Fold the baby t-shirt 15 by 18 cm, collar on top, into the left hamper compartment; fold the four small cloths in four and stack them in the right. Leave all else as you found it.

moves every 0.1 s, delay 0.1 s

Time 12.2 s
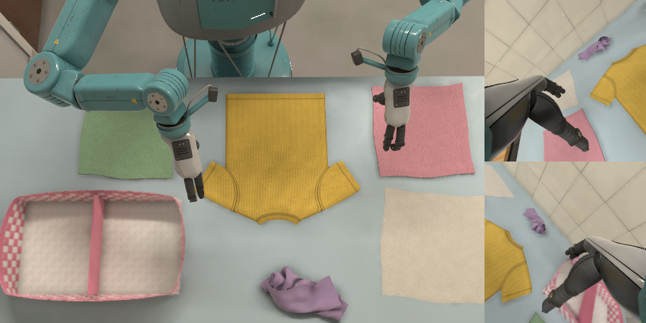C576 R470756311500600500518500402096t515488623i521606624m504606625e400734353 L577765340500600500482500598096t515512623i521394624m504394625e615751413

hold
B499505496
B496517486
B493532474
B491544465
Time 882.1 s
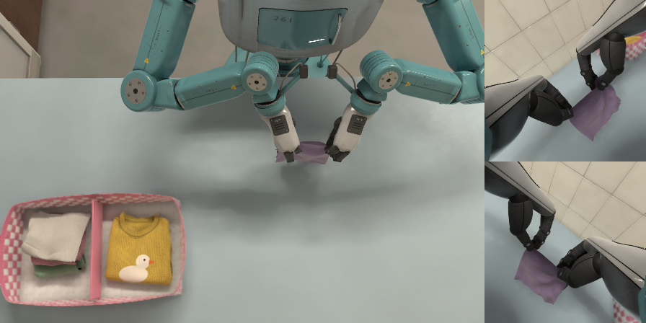C576 R524771328523597499518494402000t515542622i523553625m504554624e441757357 L545771328476597498516506598000t514458623i517445625m504448623e627755358

R490494497500501500500 L491494497
R494497498
hold
hold
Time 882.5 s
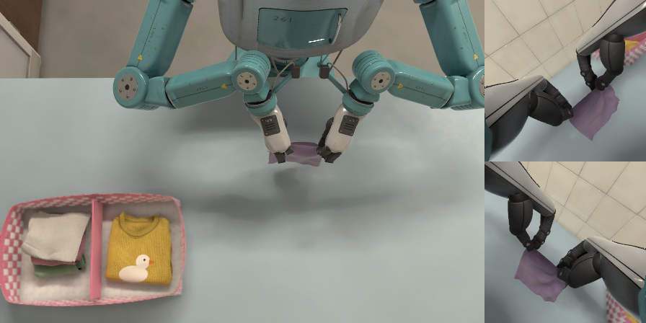C576 R520769327523597499518495402000t515542622i523553625m504554624e439756357 L542769327476597499517505598000t514458623i517445625m504448623e624754356

hold
hold
hold
hold
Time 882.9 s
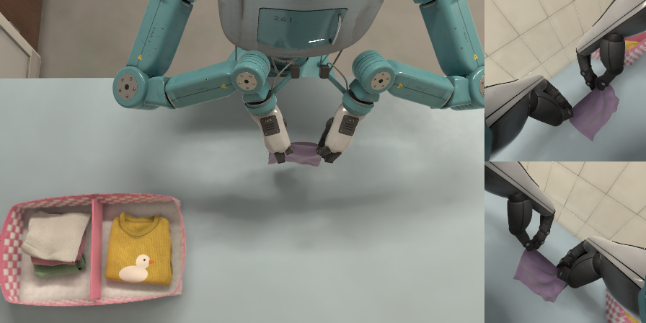C576 R520769327523597499518495402000t515542622i523553625m504554624e439756357 L542769327476597499517506598000t514458623i517445625m504448623e624754356

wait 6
B500499500
B500495500
B500487500
B500479500
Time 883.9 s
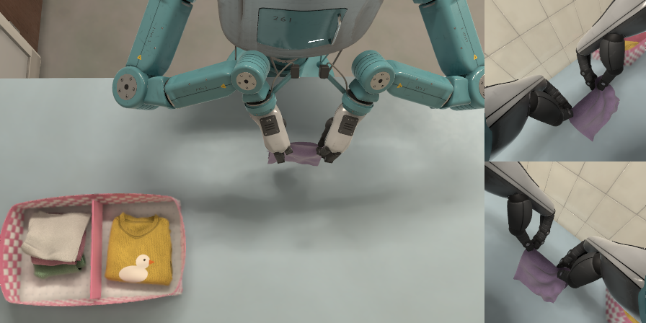C576 R519769327523597499518495402000t515542622i523553625m504554624e436756357 L541769327476597499517506598000t514458623i517445625m504448623e622755356

B500472500
B500466500
B500460500
B500454500
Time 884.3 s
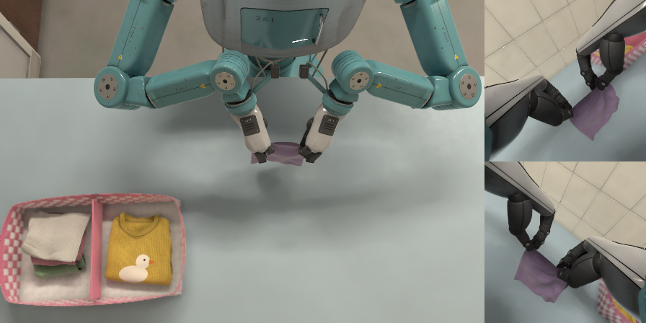C576 R506769327523597499518495402000t515542622i523553625m504554624e422756357 L527769327476597499517506598000t514458623i517445625m504448623e607755356

B500448500
B500444500
B500440500
B500437500
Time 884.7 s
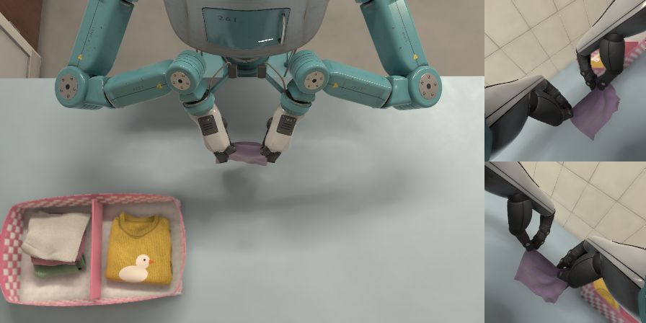C576 R485769327523597499518495402000t515542622i523553625m504554624e403756357 L506769327476597499517506598000t514458623i517445625m504448623e589755356

B500434500
B500432500
B500431500
B500431500
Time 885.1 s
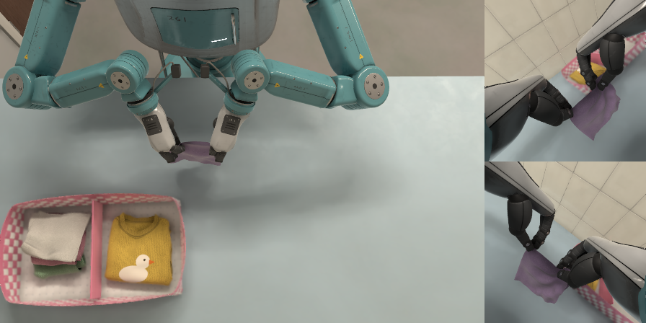C576 R455769328523597499518495402000t515542622i523553625m504554624e374756358 L477769328476597499517506598000t514458623i517445625m504448623e559755356

B500432500
B500433500
B500435500
B500438500
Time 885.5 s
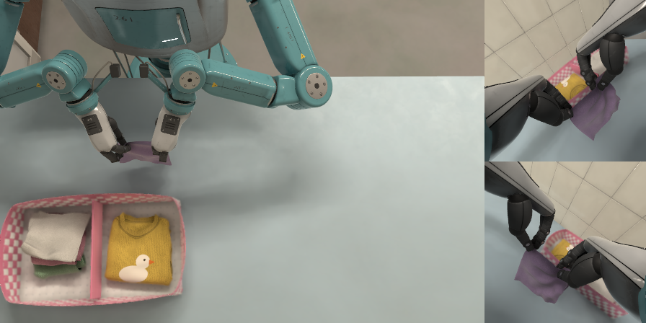C576 R421769328523597499518495402000t515542622i523553625m504554624e336756358 L442769328476597499517506598000t514458623i517445625m504448623e521755357

B500442499
B500446499
B500451500
B500456500
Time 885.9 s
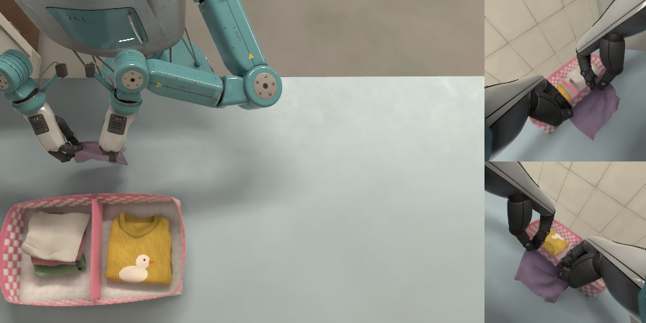C576 R395769328523597499517495402000t515542622i523553625m504554624e311756358 L416769328476597499517506598000t514458623i517445625m504448623e496754357

B500462500
B500469500
B500476500
B500483500
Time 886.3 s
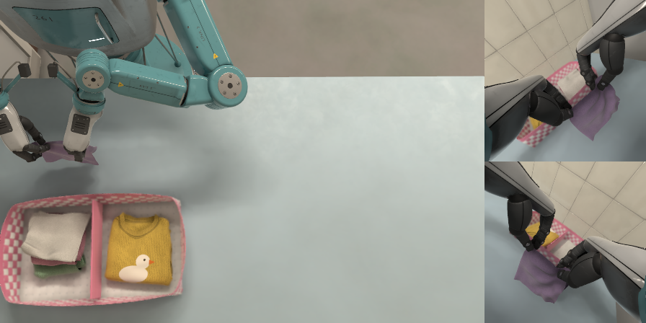C576 R378769328523597499517495402000t515542622i523553625m504554624e296756358 L400769328476597499517506598000t514458623i517445625m504448623e481754357

B500490500
hold
hold
R501500500 L501500500
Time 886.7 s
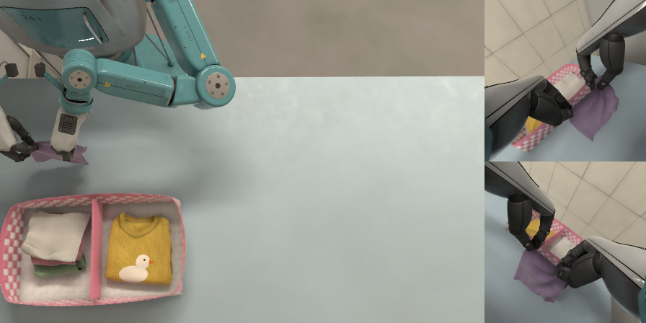C576 R375769328523597499517495402000t515542622i523553625m504554624e293756358 L396769328476597499517506598000t514458623i517445625m504448623e479754357

hold
hold
hold
hold
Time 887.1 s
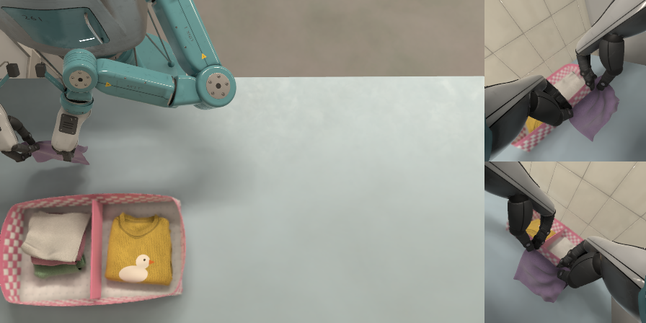C576 R375769328523597499517495402000t515542622i523553625m504554624e294756358 L396769328476597499517506598000t514458623i517445625m504448623e479755357

R500500496 L500500496
R500501492 L500501492
R500501486501500500500 L501501486501500500500
R500501481502500500500 L501501481502500500500
R500502477502500499500 L500502477502500500500
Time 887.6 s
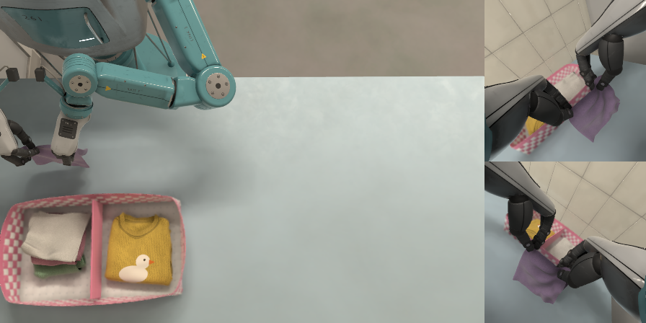C576 R375769324523597500517496402000t515542622i523553625m504554624e294755358 L396769324476597500517504598000t514458623i517445625m504448623e479754356

R500502475502500499500 L500502474502500500500
R500502475 L501502474502500500500
R500503475502500500500 L501502475502500500500
R500503477503500500500 L501504477502500500500i503519491
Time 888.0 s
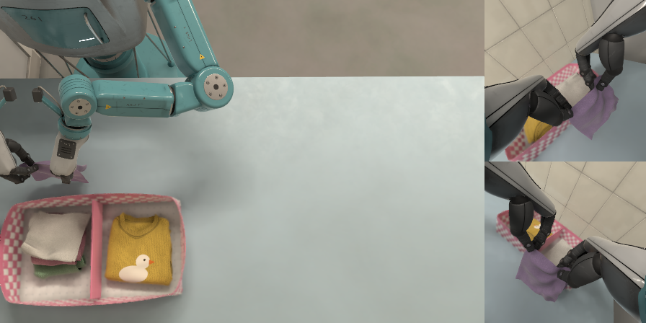C576 R375770315524597502518498402000t515542622i523553625m504554624e295755357 L396770315477597503517501598000t514458623i517445625m504448623e477753355

R500504479503500500500 L500504479502500500500
R500505480503500500500 L500504480503500500500
R499505479503500500500 L501505480504500500500
R500505479504501499500 L501505479504500501500
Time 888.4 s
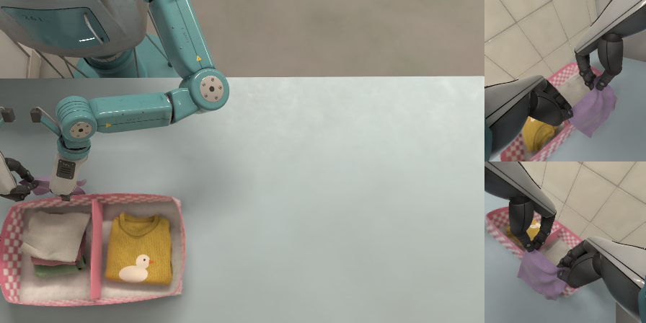C576 R375772305523597508518504402000t515542622i523553625m504554624e299753354 L396772305477597508518496598000t514458623i516445625m504448623e474752353

R500505479504501499500 L501505479504499501500
R500505480504500500500 L501505479503499500500
R499505479504500500500 L500505479503500500500
R499505479504500500500 L501505479504500500500
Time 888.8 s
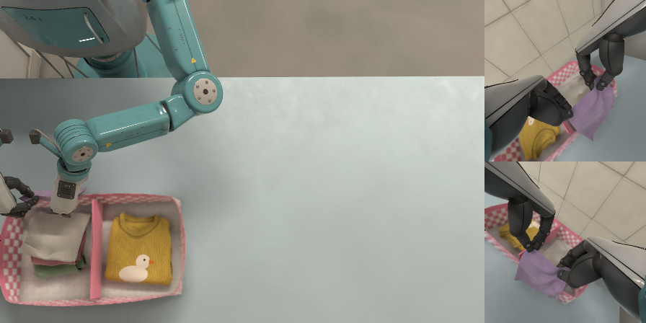C576 R375774297524596514517510402000t515542622i523553625m504554624e303751352 L396774297476596514517490598000t514458623i517445625m504448623e470751351

R500505479503500500500 L500505479504500500500
R500505480503500500500 L501505480503500500500e490491493
R500504480503500500500 L501504481503500500500
R500504481502500500500 L501504481502500500500
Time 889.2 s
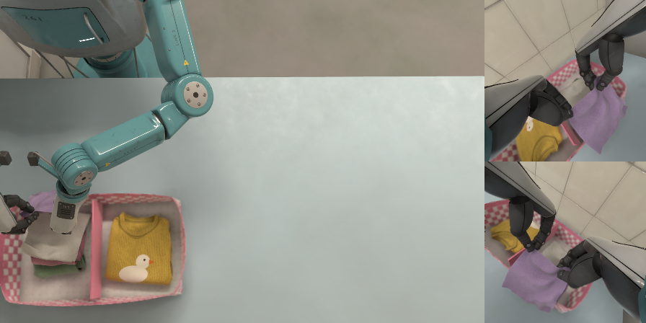C576 R375776288524595520517516403000t515542622i523553625m504554624e309749349 L396776288476595520518484597000t514458623i517445625m504448623e465747348

R500504482502500500500 L500504482502500500500
R500504483 L500504483
R500504483501501500500 L500504483501500500500
R500504484 L500503485501500500500
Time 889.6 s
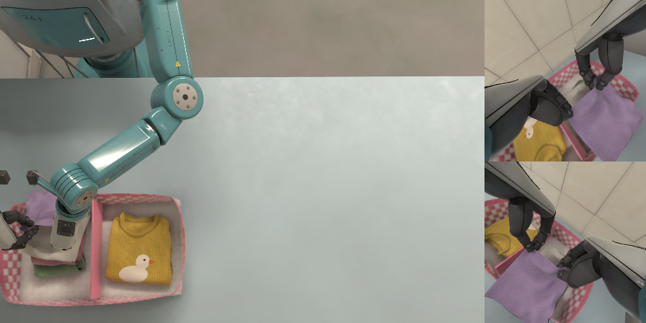C576 R375778281524595523518519403000t515542622i523553625m504554624e314746347 L396778281476594523518481597000t514458623i517445625m504448623e459745346

R499503486501500500500 L500503486
R499504488 L500504488
R500504489499500500500t503518492i497484493m500495498 L501504489
R500503489t503519492m500494498 L501504489
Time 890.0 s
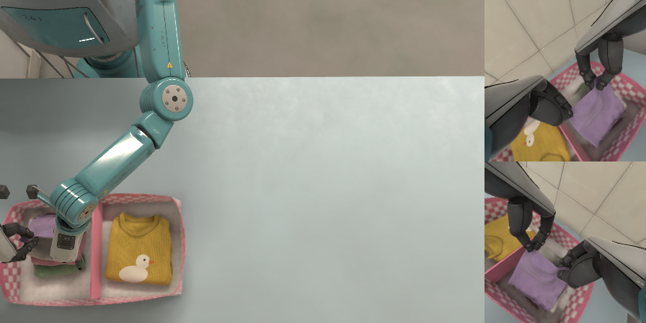C576 R375780275524594524517520404000t515542622i523553625m504554624e319744346 L396780275476594524518480596000t514458623i517445625m504448623e455743345

R500503489t502513496i496489496m500496499 L501503489
R500503490499500500500t501513495i493490496 L500503491499500500500
R500503492t502517493i493487494m500494497 L500503492
R499502494499500500500t504520491i496483492m500493497 L501503494
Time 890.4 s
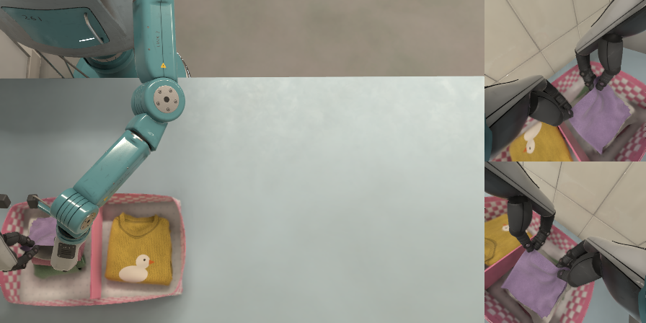C576 R375781271524594523518519403000t514543623i524553626m504554624e322742345 L396781271476594523518481596000t514458623i517445625m504448623e452742344

R499501496t505523490i497480491m501492497 L501501496499499499500
Rt506525488i498478490m501491496
Ri500477489 L502501499499500500500
Rt506526487m501490495 L501501500
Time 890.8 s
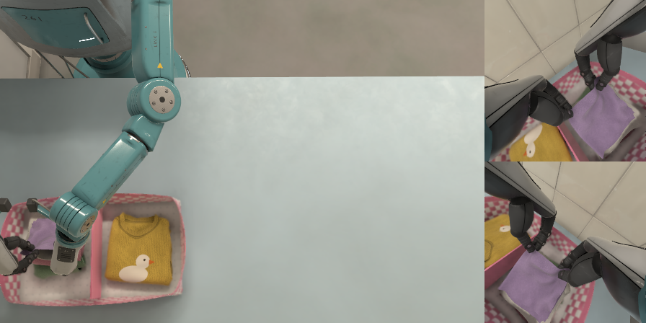C576 R376782269524595522518518403000t514543623i522553626m504554625e324741345 L396782269476595522517482597000t514458623i517445625m504448623e450741344

Rt505526487 L501500500500500500500
Ri498477489
L501500500
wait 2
R499501499 L501501499
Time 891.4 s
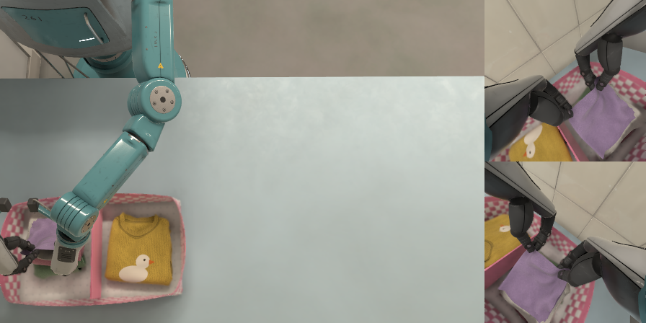C576 R376782269524595522518518403000t513543623i521553626m504554625e324741345 L396782269476595522518482597000t514458623i517445625m504448623e450741344

R498502497499500500500 L501502497
R498503495498500500500 L501504495499500500500
R497505493498501501500 L500505493498500499500
R497506492498501501500 L501507493
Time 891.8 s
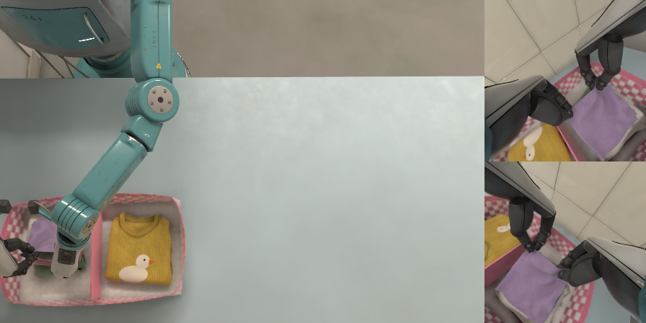C576 R375783268524595521518517403000t513543623i521553626m504554625e324741345 L396783268476595521518483597000t514458623i517445625m504448623e449741344

R498505492498500500500 L501507493498499500500
R498505493498500500500 L501507493498499500500
R498505494498500500500 L502507494498500500500
R498505494497500500500 L502506495498500499500
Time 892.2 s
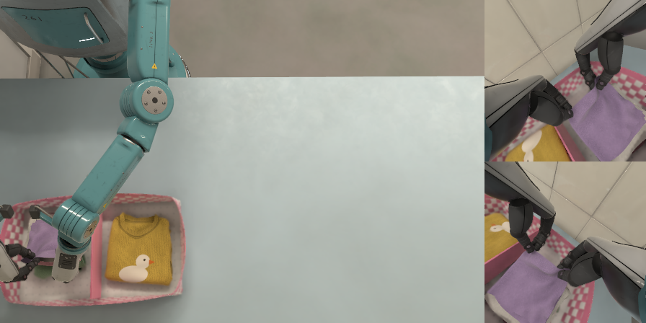C576 R375785265523596518517514403000t513543623i521553626m504554625e327741345 L396786265476595518517486597000t514458623i517445625m504448623e446741343

R498505494 L502507495498500499500
R498505495498501500500 L502507495498500500500
R498505496498501500500 L502507496498500500500
R498504497498500500500 L502505497498499500500
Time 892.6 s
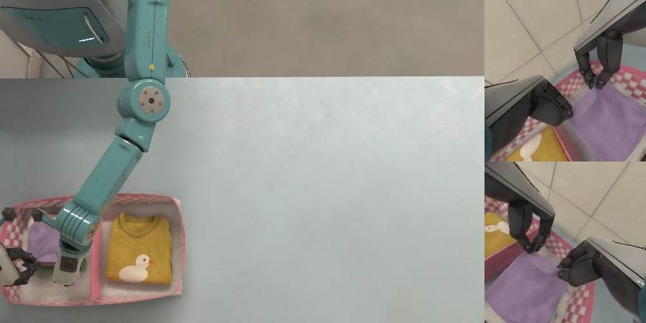C576 R375787262524596515517511402000t513543623i521553626m504554625e328741345 L396788262476596516518488598000t514458623i517445625m504448623e444741344

R498502497 L502504497
R499501498
hold
R498500500
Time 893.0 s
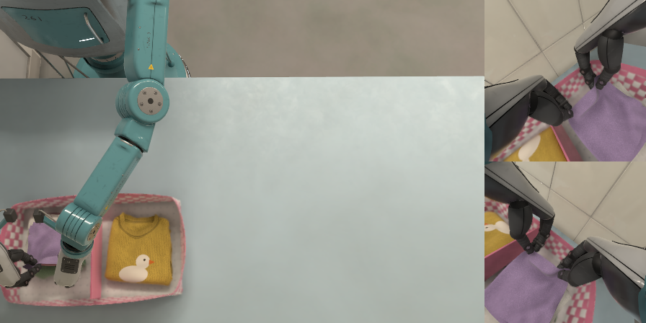C576 R375788261524596514517510402000t513543623i521553626m504554625e329741345 L396789262476596514517490598000t514458623i517445625m504448623e444742344

hold
R500500500 L500500500500500500500
hold
hold
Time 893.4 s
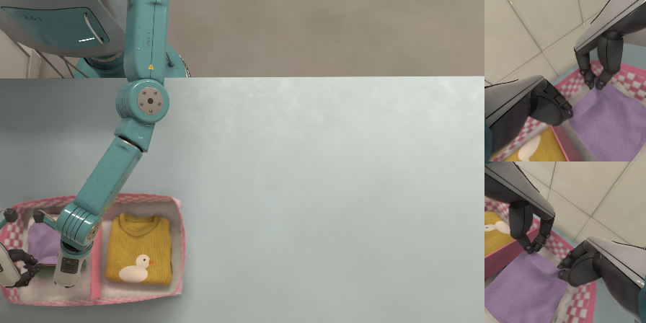C576 R375788261524596514517510402000t513543623i521553626m504554625e329741345 L396789262476596514517490598000t514458623i517445625m504448623e444742344

hold
hold
R500500500 L500500500
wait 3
R498500500t505524488i498479490m500492496 L501500500t504476488i503518492m501505497
R497500499499500500500t503509496i499493496m500501499 L502501500499500499500t503490495i503508496m500496500
R497499499t502487501i500513500m500513500 L502501499t501512501i503491500m500484502
Rt502476502i500518500m501515500 L502500499499501499500t500522502i503482501m500480502
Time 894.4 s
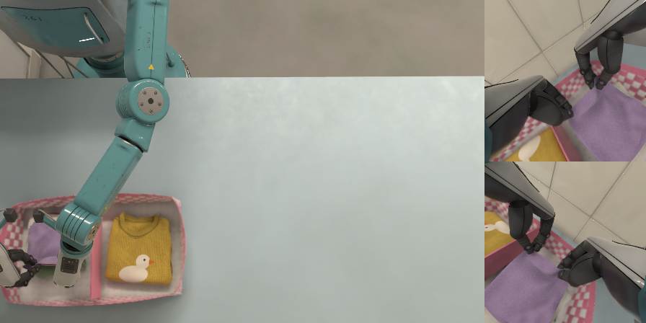C576 R375788261524596513517509402000t513543623i521554626m503554625e329741345 L396789262476596514517490598000t515458623i518445625m504447623e444742344

R499499499499500500500t502473502i500518499m501516500 L501499499499501500500t500525502i502479501m500484501
R500498499t500484501i500512500m500511501 L500499499498500500500t500515501i501487501m500491501
R500498499499500500500t500495500m500506501 L499499498t500505500i500496500m500497500
R500497498498500500500i500502500 L499497499499500500500
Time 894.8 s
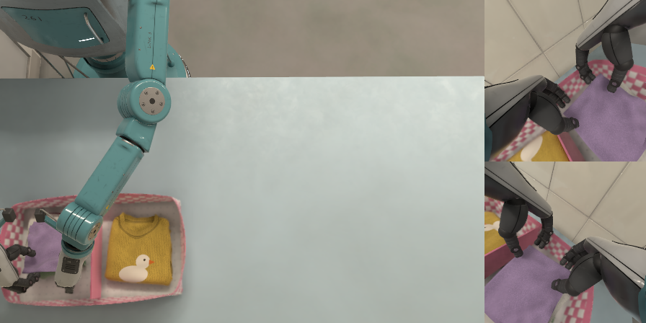C576 R374788261524596512517508402040t515518625i521574625m504574625e328742345 L396789261477597511517492598041t515481624i521425625m504426625e445742344

R500496498t500501500 L499495499498500500500i500501500
R500495499498500500500 L500495499
R501494500 L501494499499500500500
R500494500498500500500 L500492499498500500500
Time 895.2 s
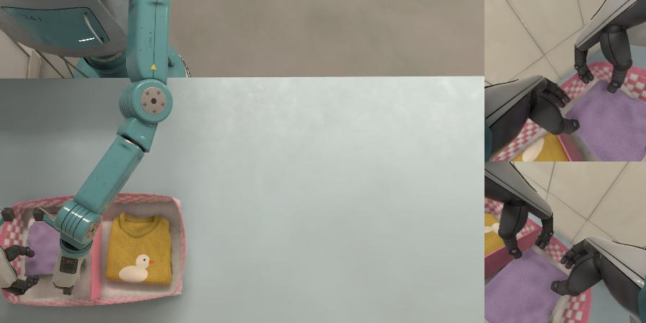C576 R374786260523597509517505402041t515519625i521574625m504575626e326742345 L396787260477597510517494598040t515481624i521426625m504426625e446742344

R500491501 L500490501
R499490502498500500500 L501490503498500500500
R498488504498500500500 L502487504498500501500
R497487506498500500500 L502485505498500500500
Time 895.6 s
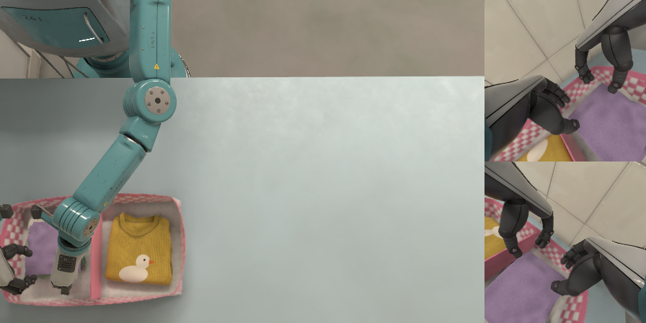C576 R374782261523597506517502401040t515519625i521575625m504575626e323742345 L396783261477597507517497598040t515481624i521426625m504426625e450743344

R498485507498500500500 L502483507498501500500
R497485507498500500500 L503483507498500500500
R497486507498500500500 L503485507498500500500
R498488506498500500500 L502487506498500500500
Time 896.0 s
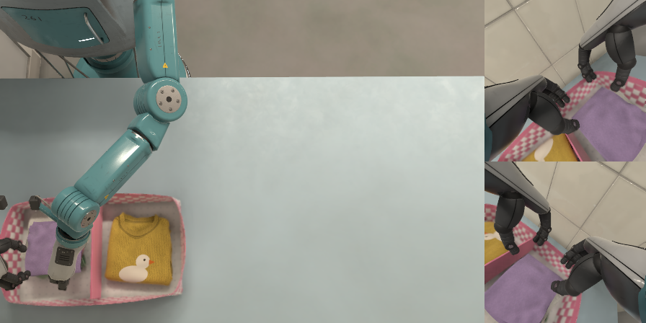C576 R373775263523597503517499401040t515519625i521575625m504575626e317743346 L398776263477597503517501598040t515481624i521426625m504426625e455743344

R498491505 L502490505
R499494503 L501493503
R499497501
hold
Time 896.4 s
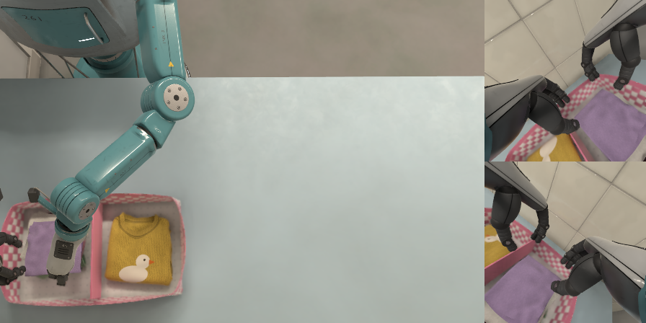C576 R372772265523597501517498401040t515519625i521575625m504575626e315743346 L398772265477597502517502598040t515481624i521426625m504426625e457742345

L500500500
hold
R500499501t500498500i500502500m500502500 L500499501499500500500t500502500i500497500m500497500
R500498503t500492500i500508500m500508500 L501498503t500508500i500492500m500491500
R498497506499499501500t500487500i500513500m500513500 L503497506500501499500t500513500i500487500m500486500
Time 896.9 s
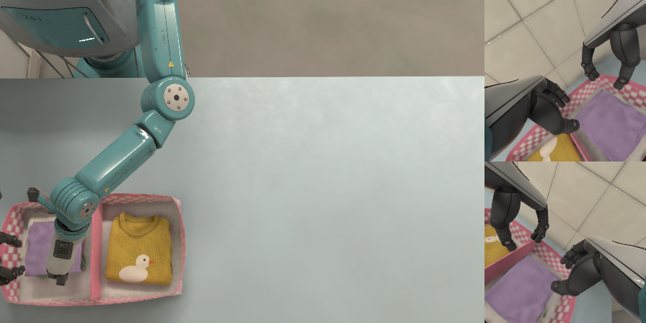C576 R372772265523597502517498401042t515518625i521576625m504576626e315743346 L398772265477597501518503598043t515482624i521424625m504424625e458743345

R496494510499498502500t500483500i500517500m500517500 L504495510500501498500t500517500i500484500m500483500
R494492514500498503500t500482500i500515501m500518500 L505492514500501498500t500518500i500484500m500483500
R493491518500499503500t500482498i500516499m500518499 L507491518500501497500t500518499i500483499m500483500
R493491520500499503500t500487498i500512498m500513499 L508490520500502497500t500513498i500488499m500487500
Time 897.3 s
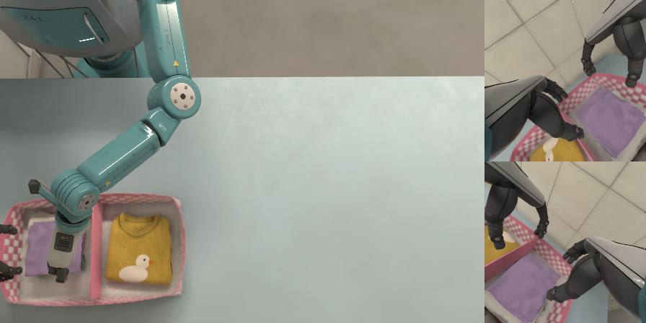C576 R370769270520598501519497402083t515498625i521596626m504596626e310744347 L400769270480598501519503598083t515502625i521404626m504404625e463743346

R492492521500498503500 L508491521500502497500i500493499e518498504
R492493521500498503500e483498504 L508492521500501497500e518497505
R492494522500498503500 L508494522500501497500
R491494524500499503500 L509495524500501497500
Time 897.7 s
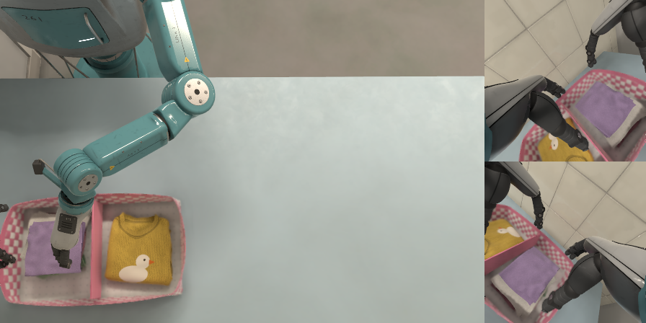C576 R367766279516599500521497402096t515488623i521605624m504606625e302744350 L404765279484599501521503598096t515512623i521395624m504394625e470743348

R490496528501499503500 L511496528500501497500
R488496531501499503500 L512496531500502497500
R487496534500499504500 L513496534500502497500
R487496535500499504500 L513496535500501496500
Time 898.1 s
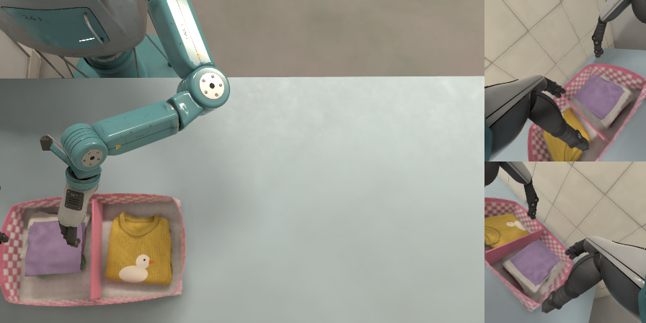C576 R363764290512599500522498403096t515488623i521605624m504606625e296746352 L408764290488599500523503597096t515512623i521394624m504394625e477744351

R486496536500498504500 L513497536501501496500
R486497537501498503500 L514497537501501496500
R487497536501499503500 L514497536500501497500
R487497535500499503500 L513497535500501497500e519495511
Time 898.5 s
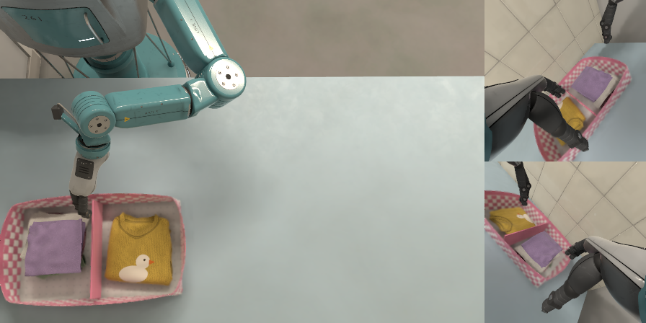C576 R356762307506600500525498403096t515488623i521605624m504606625e286747359 L415762307494600499524502597096t515512623i521394624m504394625e487744357

R488498532500499503500e484495510 L512498532501501497500
R489498529501499503500 L511498529501501497500
R491498525501500503500 L509498525501501497500
R500501501500500500500 L496500492500500501500
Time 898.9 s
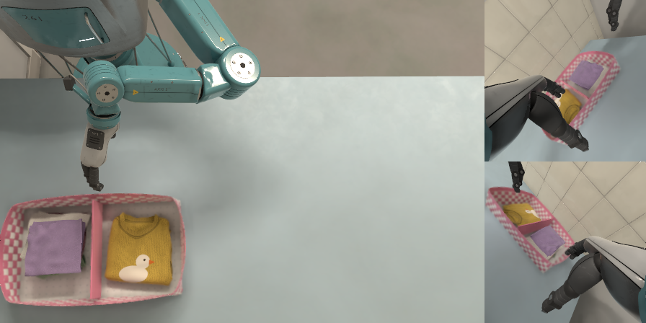C576 R352761317503600499525498403096t515488623i521605624m504606625e282746361 L421761321498600499526502597096t515512623i521394624m504394625e494742362

hold
hold
L499500500
hold
